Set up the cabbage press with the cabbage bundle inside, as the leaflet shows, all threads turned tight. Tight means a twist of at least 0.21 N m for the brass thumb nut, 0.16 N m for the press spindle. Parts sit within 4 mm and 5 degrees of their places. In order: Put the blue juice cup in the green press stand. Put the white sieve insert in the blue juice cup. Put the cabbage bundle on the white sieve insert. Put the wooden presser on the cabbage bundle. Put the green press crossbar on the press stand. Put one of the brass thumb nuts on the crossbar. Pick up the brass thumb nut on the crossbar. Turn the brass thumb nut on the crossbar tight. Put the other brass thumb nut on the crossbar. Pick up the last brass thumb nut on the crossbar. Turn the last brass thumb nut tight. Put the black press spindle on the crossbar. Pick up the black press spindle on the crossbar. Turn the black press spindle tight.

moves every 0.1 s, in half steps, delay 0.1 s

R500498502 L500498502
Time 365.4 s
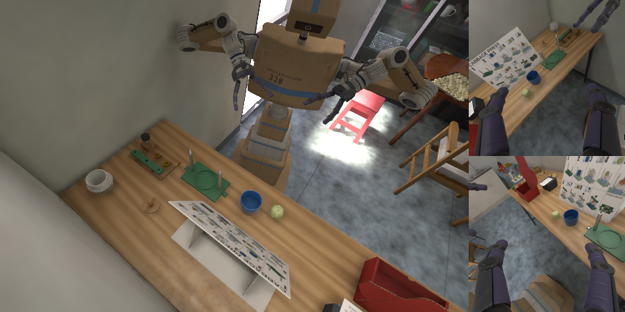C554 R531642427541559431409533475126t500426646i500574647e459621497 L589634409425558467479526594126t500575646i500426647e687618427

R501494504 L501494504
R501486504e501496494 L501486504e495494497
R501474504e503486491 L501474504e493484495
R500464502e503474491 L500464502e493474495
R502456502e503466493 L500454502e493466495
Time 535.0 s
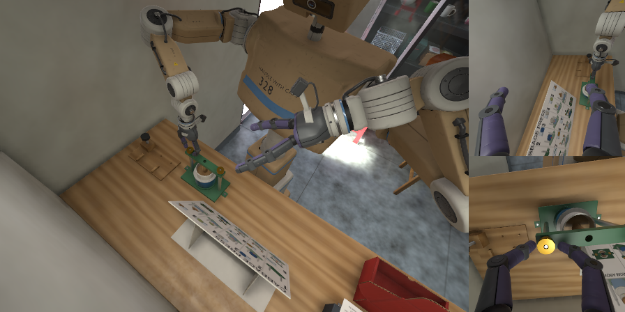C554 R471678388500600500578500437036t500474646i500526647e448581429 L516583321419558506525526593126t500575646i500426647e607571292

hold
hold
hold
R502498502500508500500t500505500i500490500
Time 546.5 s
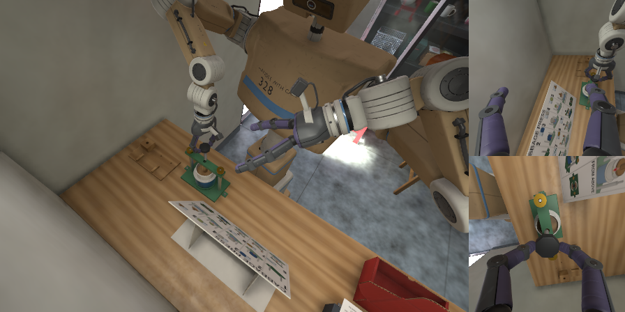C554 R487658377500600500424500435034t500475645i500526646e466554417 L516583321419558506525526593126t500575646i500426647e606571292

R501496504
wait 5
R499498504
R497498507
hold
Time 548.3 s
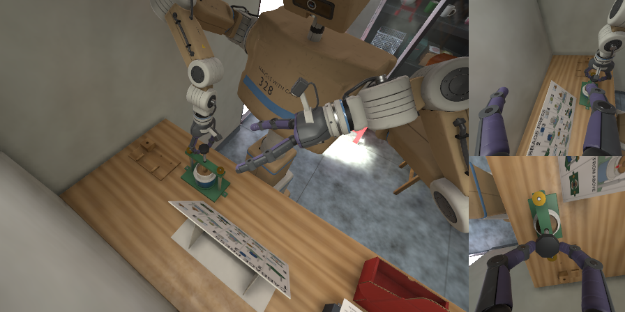C554 R486660377500600500424500435034t500475645i500526646e466556417 L516583321419558506525526593126t500575646i500426647e606571292

R501508504
R501508504
R501498504
R499496504
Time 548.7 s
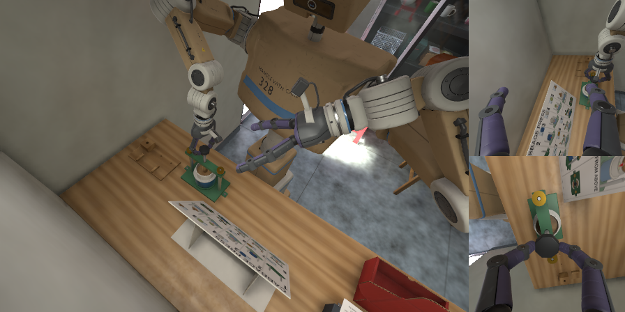C554 R486662377500600500424500434034t500475645i500525646e465557416 L516583321419558506525526593126t500575646i500426647e606571292

hold
hold
hold
hold
R498498502500550500500
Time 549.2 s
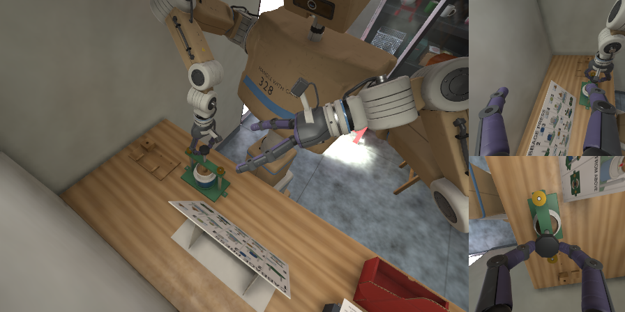C554 R486662377500600500424500434034t500475645i500525646e465557416 L516583321419558506525526593126t500575646i500426647e606571292

R498498502500598500500
R498498502500620500500
R498498502500622500500
R498498502500622500500
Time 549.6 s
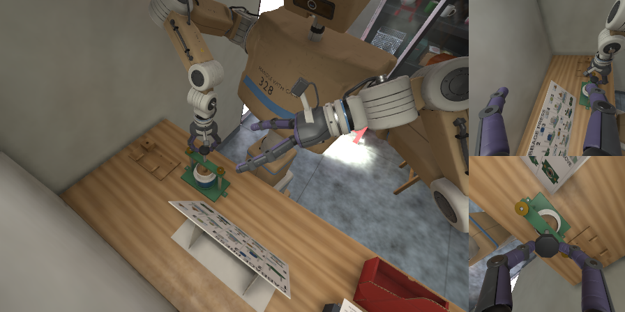C554 R486662377500600500400500494034t500475645i500525646e463560417 L516583321419558506525526593126t500575646i500426647e606571292

R498498502500624500500e490518500
R498498502500624500500
R498498502500622500500
R498498502498624500500
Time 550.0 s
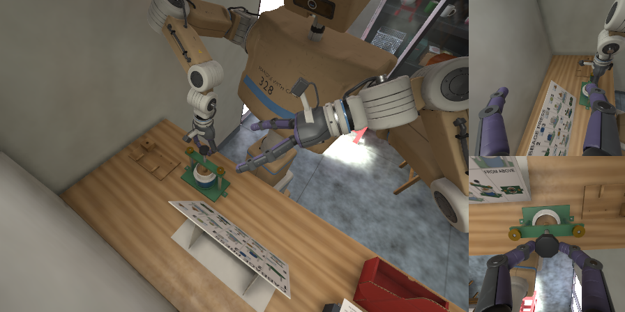C554 R486662377500600500431500573034t500475645i500525646e461564417 L516583321419558506525526593126t500575646i500426647e606571292

R498498502498624500500
R498498502500624500500e492516501
R498498502500624500500
R498498502500624500500
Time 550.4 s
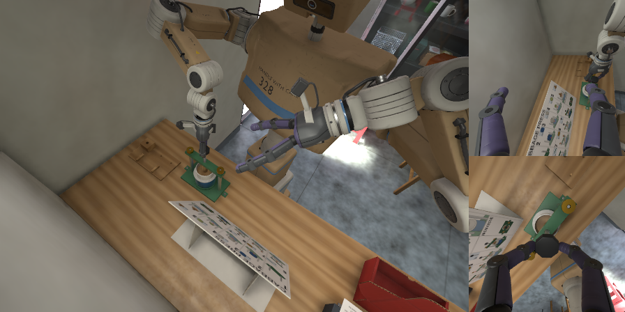C554 R486662377500600500513500599034t500475645i500525646e459568417 L516583321419558506525526593126t500575646i500426647e606571292

R496498503498624500500e496512501
R496498503498624500500e502498500
R499498504500624500500
R498498502500622500500e502502498
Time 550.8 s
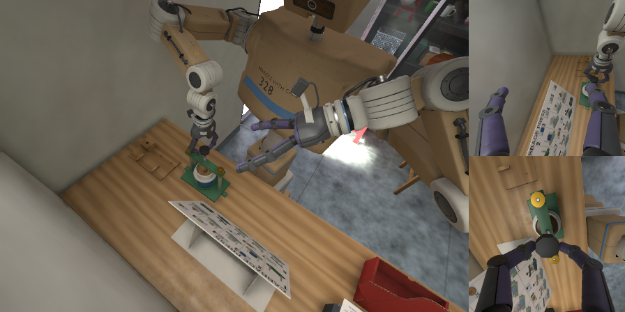C554 R486662377500600500584500554034t500475645i500525646e458570417 L516583321419558506525526593126t500575646i500426647e606571292

R496498503500624500500e504498497
R499498504500622502500
R499498504500622502500e503502495
R499500504500622500500e502496500
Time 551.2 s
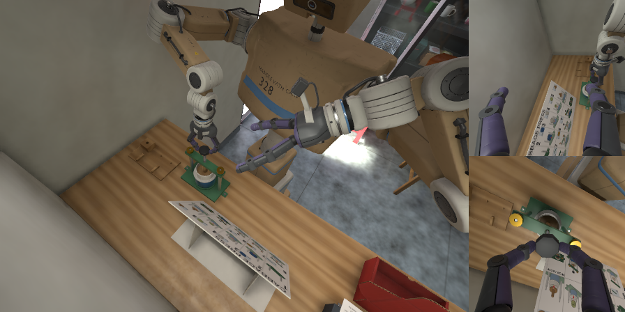C554 R486663377500600500595500468034t500475645i500526646e458571417 L516583321419558506525526593126t500575646i500426647e606571292

R499498504500622500500
R499498504500622500500e500500500
R499500504500624500500e502498498
R499498504500624502500
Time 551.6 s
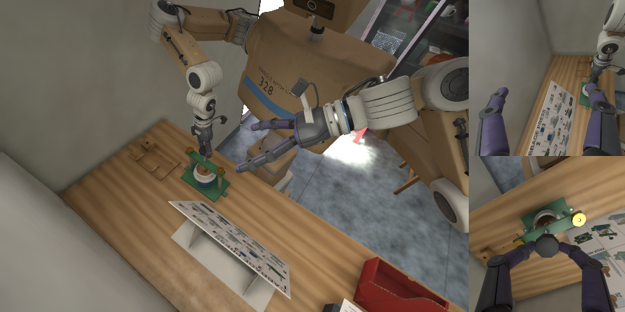C554 R486663377501600500536500407034t500475645i500525646e458571418 L516583321419558506525526593126t500575646i500426647e606571292

R498498502500614502500
R498500502500576500500
hold
R499498504
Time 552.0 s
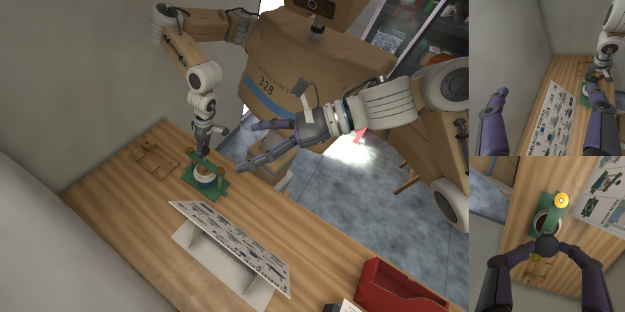C554 R486663377500600500472500404034t500475645i500525646e457573417 L516583321419558506525526593126t500575646i500426647e606571292

hold
hold
R499498504500500500500t500520493i500471489
Rt500507498i500490497
Rt500499500i500501500
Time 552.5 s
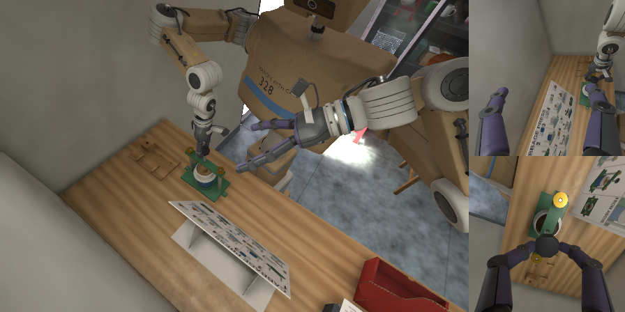C554 R486663377500600500471500404034t500475646i500525646e457573418 L516583321419558506525526593126t500575646i500426647e606571292

Rt500497500i500503500
Rt500495500i500505500
Rt500494500i500506500
hold
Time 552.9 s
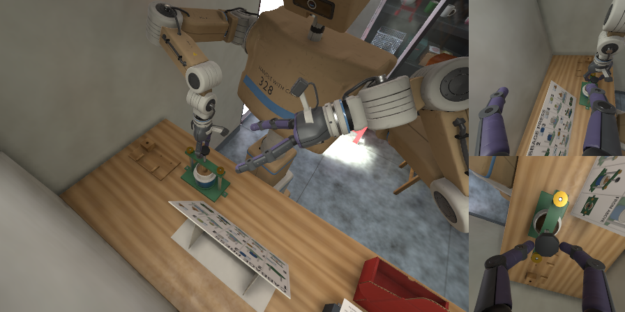C554 R486663378500600500471500404043t500470646i500530646e457573418 L516583321419558506525526593126t500575646i500426647e606571292

hold
R500498502500492500500
R500498502500452500500
R501498504500410500500e506484499
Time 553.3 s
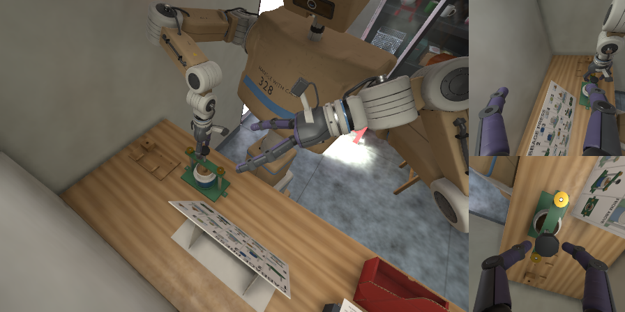C554 R486663377500600500476500403050t500467646i500533646e457573417 L516583321419558506525526593126t500575646i500426647e607571292

R503498504500388500500
R501498504500380500500
R501498504500380500500e508482499
R500498502498382500500
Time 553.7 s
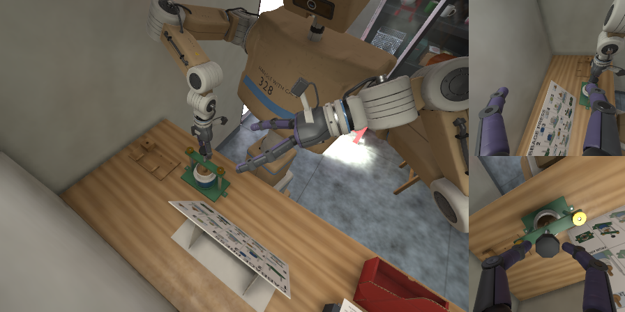C554 R486663378500600500553500415050t500467646i500533646e458570417 L516583321419558506525526593126t500575646i500426647e606571292

R500496502498384500500
R501496504500382500500e512482496
R501498504500380500500
R501498504500382500500
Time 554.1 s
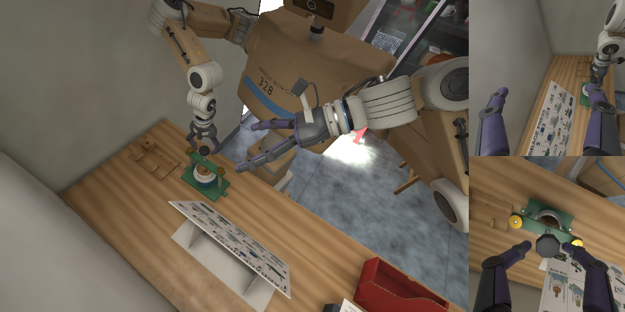C554 R486663377500600500599500484050t500466646i500533646e460566417 L516583321419558506525526593126t500575646i500426647e606571292

R501498504500384500500e513482496
R501496504500382500500
R500496502500380500500
R500498502500380500500
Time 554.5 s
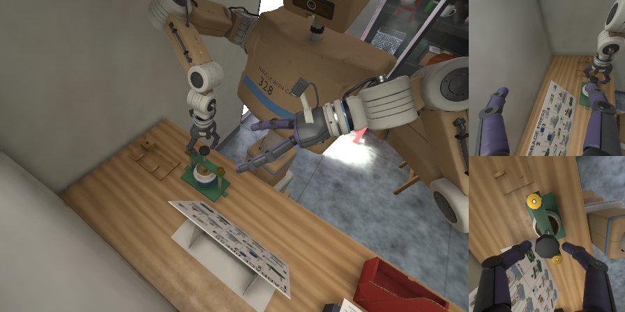C554 R486663377500600500578500562050t500466646i500533646e463562416 L516583321419558506525526593126t500575646i500426647e606571292

R501498504500382500500e515482495
R501498504498380500500
R501498504498380500500
R500498502500380500500
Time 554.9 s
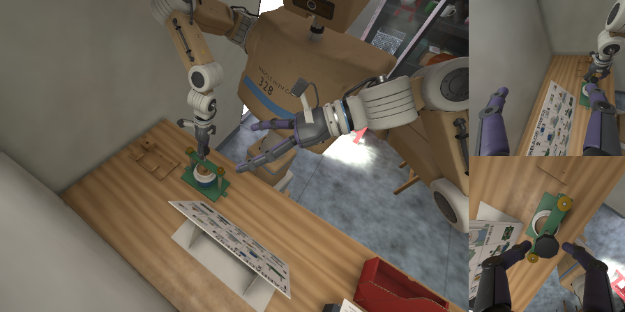C554 R486663377500600500504500600050t500466646i500533646e466558416 L516583321419558506525526593126t500575646i500426647e606571292

R501498504500384500500e506496497
R501496504500382500500
R501496504500384500500e498502500
R501498504500380500500
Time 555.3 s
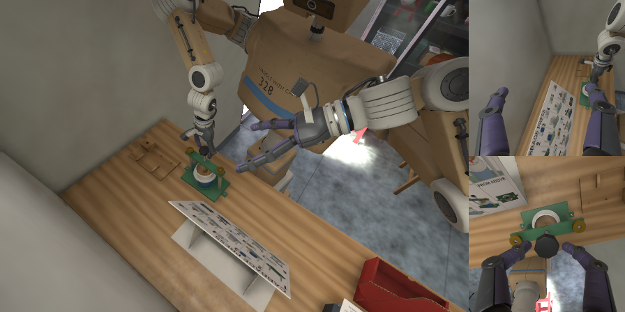C554 R486663377500600500429500570050t500466646i500533646e467556415 L516583321419558506525526593126t500575646i500426647e606571292

R500498502500380500500e496504501
R500498502500380500500
R501498504500382500500
R501498504500388500500
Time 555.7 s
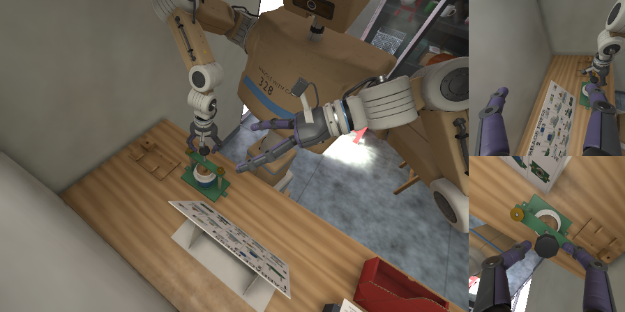C554 R486663377500600500400500493050t500466646i500533646e467556415 L516583321419558506525526593126t500575646i500426647e606571292

R501498504500428498500
hold
R498498502500496500500
hold
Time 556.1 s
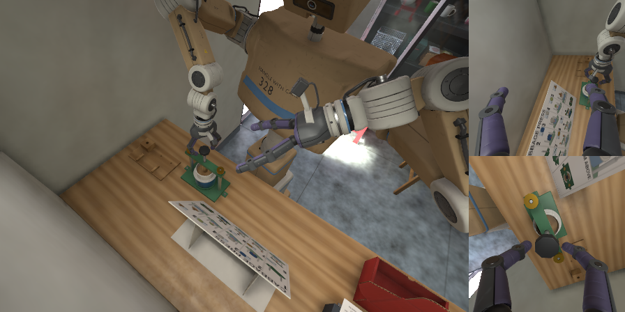C554 R486663377500600500412500452050t500466646i500533646e469554415 L516583321419558506525526593126t500575646i500426647e606571292

hold
R501496504498502500500t500504500i500495500
R501496504498504500500i500490500
Rt500504500i500495500
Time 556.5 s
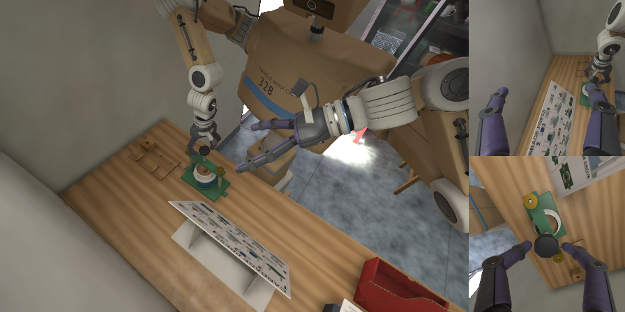C554 R486663377500600500412500453046t500468646i500531646e469554415 L516583321419558506525526593126t500575646i500426647e606571292

Rt500504500i500496500
Rt500504500i500501500
Rt500501500i500499500
Rt500509497i500485496
R498498502500508500500t500519494i500471490
R500500502500546500500t500526490i500464483
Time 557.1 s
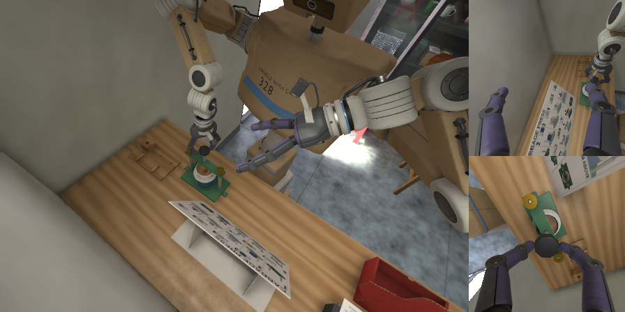C554 R486663377500600500411500454037t500472646i500526646e469554415 L516583321419558506525526593126t500575646i500426647e606571292

R501498504500590500500i500466484
R501498504500614500500i500466485
R500500502500618500500t500524491i500467485
R500498502500618500500t500523492i500468486
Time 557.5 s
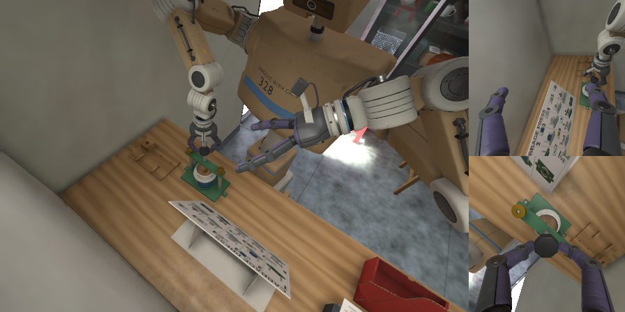C554 R486663377500600500400500504034t500473645i500524646e467557415 L516583321419558506525526593126t500575646i500426647e606571292

R500498502498618500500t500522492i500468487
R500500502498618500500i500469487
R500500502500618500500
R500498502500620500500e490518500
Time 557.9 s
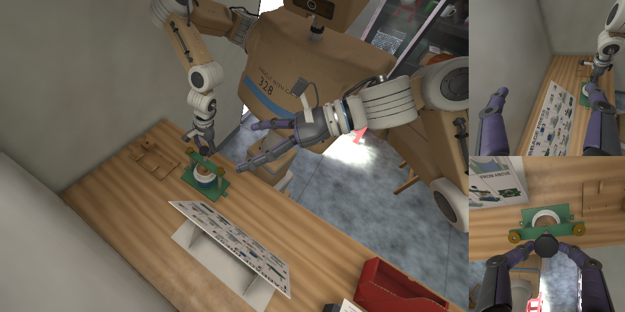C554 R486663377500600500436500577034t500474645i500524646e463561416 L516583321419558506525526593126t500575646i500426647e606571292

R500498502500620500500
R498500502500618500500
R498500502498618500500
R498500502498618500500e492516501
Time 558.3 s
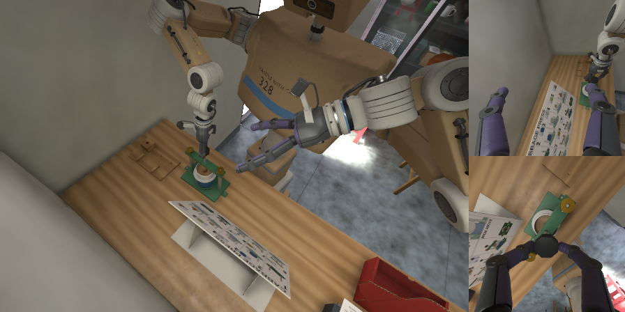C554 R486663378500600501515499599034t500474645i500524646e461565416 L516583321419558506525526593126t500575646i500426647e606571292

R498500502500618500500
R498500502500620500500
R498500502500620500500
R498500502500620500500
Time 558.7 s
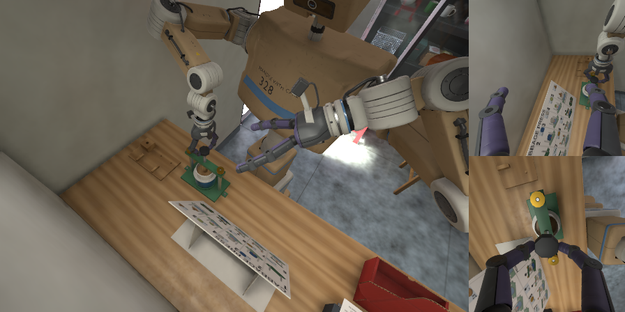C554 R486663377500600500584500555034t500474645i500525646e459569417 L516583321419558506525526593126t500575646i500426647e606571292

R498500502500618500500t500521493i500470488e500508498
R498500502500618502500e504496497
R498500502500616502500
R498500502500616500500e496508501
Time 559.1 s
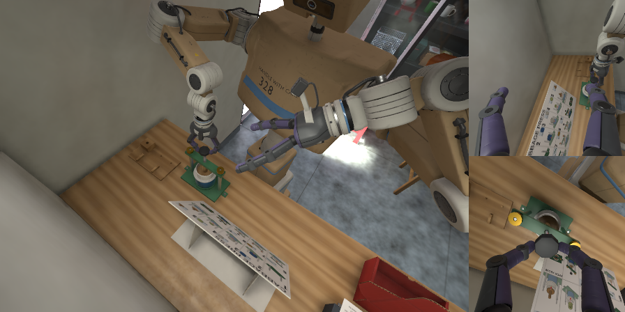C554 R486664377500600500596500472034t500474645i500525646e458571417 L516583321419558506525526593126t500575646i500426647e606571292

R497500505500618500500e500498500
R499500504500620500500t500520493
R499500504500620500500e502504498
R499500504500620500500i500471488e502496500
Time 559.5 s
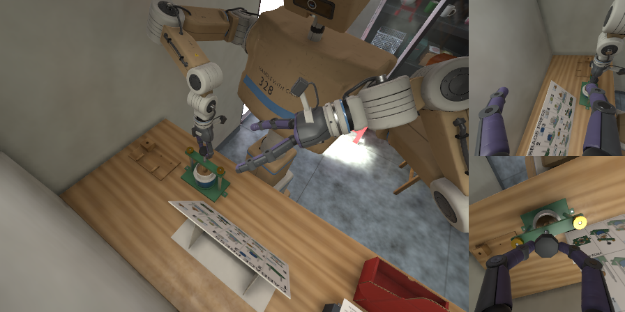C554 R486664377500600500545500410034t500474645i500525646e458571417 L516583321419558506525526593126t500575646i500426647e606571292

R499500504500608500500
R499500504500570500500
hold
hold
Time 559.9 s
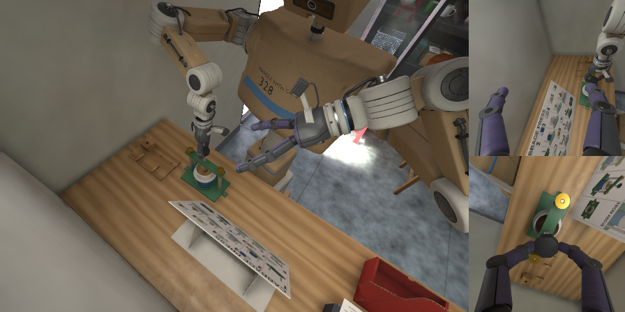C554 R486664377500600500474500403034t500474645i500524646e457572417 L516583321419558506525526593126t500575646i500426647e606571292

R499498504500500502500
hold
hold
Rt500516495i500477492
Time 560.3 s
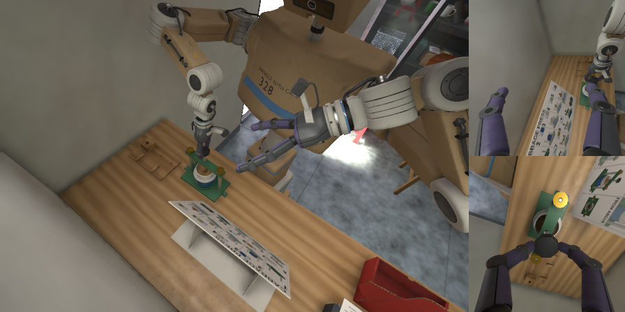C554 R486664377500600500472500404034t500474645i500524646e458572417 L516583321419558506525526593126t500575646i500426647e606571292

Rt500505499i500492498
Rt500499500i500501500
Rt500497500i500503500
Rt500495500i500505500
Rt500494500i500507500
Rt500496500
Rt500499500i500503500
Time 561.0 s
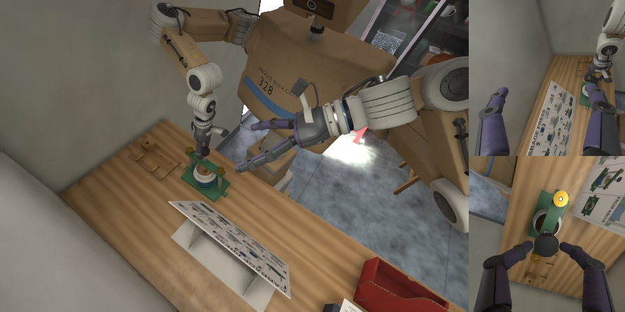C554 R486664377500600500472500404045t500468646i500530646e458572417 L516583321419558506525526593126t500575646i500426647e606571292

R503498504500492498500
R503498504500454498500
R501498504500410500500e508486497
R500498502498388500500
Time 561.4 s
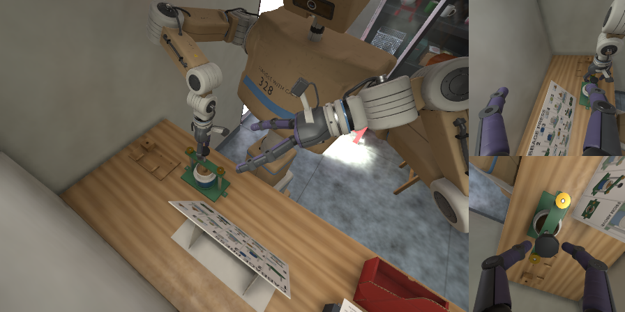C554 R486664377500600500485500401049t500467646i500533646e458572417 L516583321419558506525526593126t500575646i500426647e606571292

R501498504500382500500e508480499
R501498504500384500500
R501498504500380500500
R500498502500382500500e512480496
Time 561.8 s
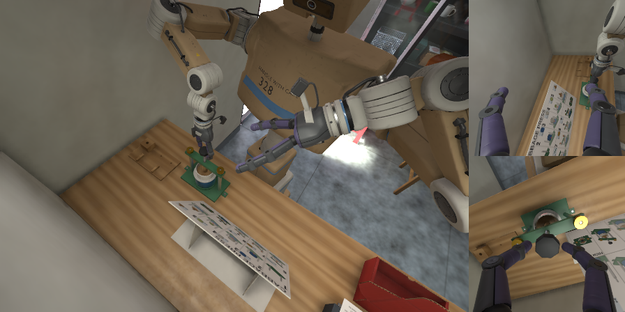C554 R486664377500600500562500421049t500467646i500533646e459568417 L516583321419558506525526593126t500575646i500426647e606571292

R501496504500384500500
R501496504500382500500
R501498504500380500500
R499498504498382500500e514482498
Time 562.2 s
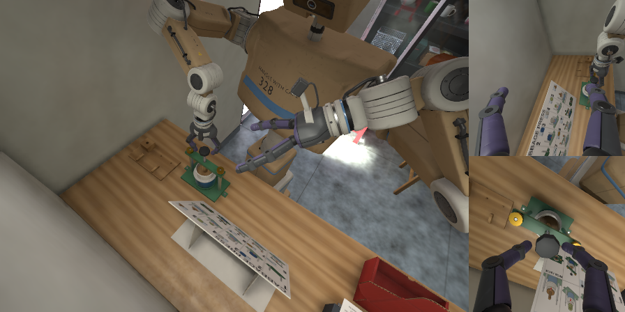C554 R486664377500600500600500494049t500467646i500533646e462564416 L516583321419558506525526593126t500575646i500426647e606571292

R501498504498384500500
R501496504500382500500
R501496504500380500500
R500498502500380500500e515482495
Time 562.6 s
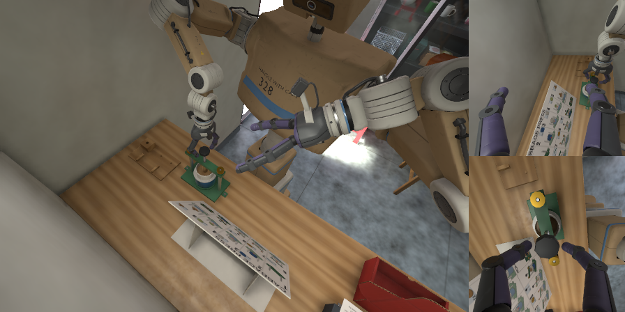C554 R486664378500600500571500570049t500467646i500533646e464560416 L516583321419558506525526593126t500575646i500426647e606571292

R499498504500380500500
R499498504500382500500e506494497
R501498504500384500500
R500498502498384500500e496504501
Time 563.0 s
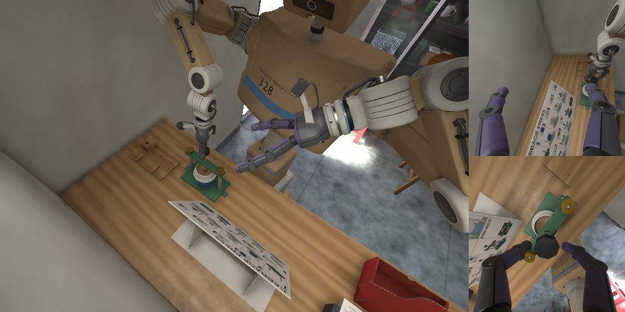C554 R486664378500600500493500600049t500467646i500533646e467557415 L516583321419558506525526593126t500575646i500426647e606571292

R501498504498380500500
R501498504500382500500
R501496504500380500500e500504498
R501496504500382500500
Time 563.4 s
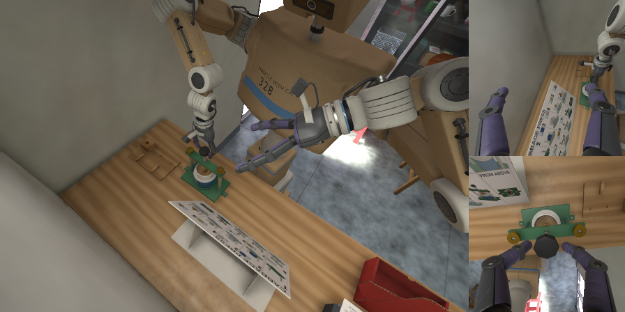C554 R486664378500600500421500561049t500467646i500533646e467556415 L516583321419558506525526593126t500575646i500426647e606571292

R499498504500380500500e494508501
R501498504500380500500
R501498504500392500500
R501498504500430500500
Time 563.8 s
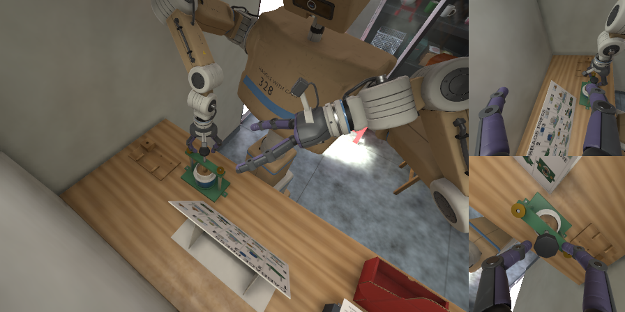C554 R486664378500600500402500481049t500467646i500533646e467557415 L516583321419558506525526593126t500575646i500426647e606571292

R501498504500470500500
hold
hold
R500498502500496500500t500504500i500496500
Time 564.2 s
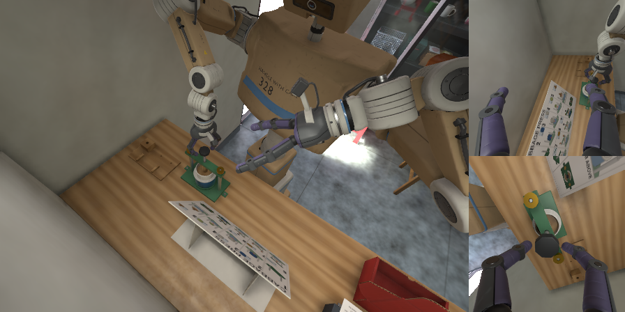C554 R486664378500600500413500451049t500467646i500533646e468556415 L516583321419558506525526593126t500575646i500426647e606571292

R500498502500490500500
Rt500504500i500496500
R501498504500496500500t500504500i500496500
Rt500504500i500496500
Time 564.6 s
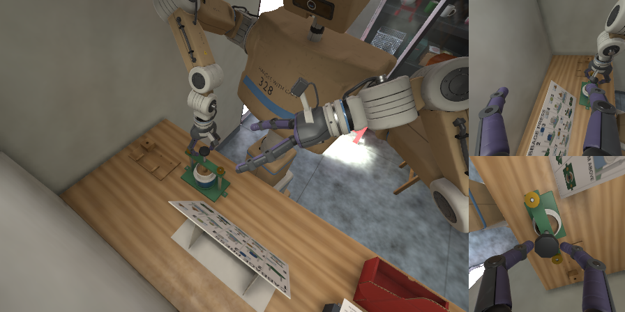C554 R486664377500600500415500448042t500470646i500529646e468556415 L516583321419558506525526593126t500575646i500426647e606571292

Rt500504500i500496500
Ri500495499
R498498502498508500500t500513496i500480494
R498498502498548500500t500522492i500467487
